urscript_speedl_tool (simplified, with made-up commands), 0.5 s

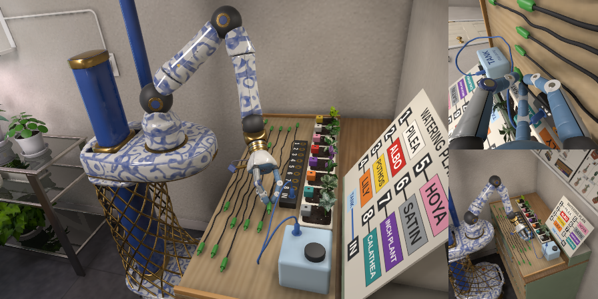R 61 602 736, 8 57 -82, 54 66 52, 7, tips 0 -16 149, 8 4 147, -8 5 148. Base. Camera 661, -6 50 87, 99 11 0

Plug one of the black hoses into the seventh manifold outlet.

speedl(in_tool([-0.005, -0.001, -0.002, 0.00, 0.00, 0.00]), a=5)
rq_move(255)
set_thumb([0.000, 0.021, -0.011])
set_index([-0.002, -0.004, -0.002])
set_middle([0.005, -0.008, -0.006])
set_base([0.000, 0.000, 0.000])
